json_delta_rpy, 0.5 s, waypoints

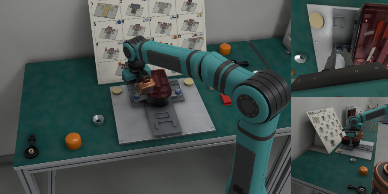R 591 272 77, 0 0 -100, 25 -97 0, 24. Base. Camera -447 483 1035, 71 -17 -68, -23 -97 1

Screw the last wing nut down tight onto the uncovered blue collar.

{"arm": {"position": {"x": -0.3, "y": 0.1, "z": -3.0}, "rotation": {"roll": -0.1, "pitch": 0.1, "yaw": 0.7}, "grip": 0.00}, "base": {"forward": 0.0, "left": -0.1, "turn_left": 0.0}}
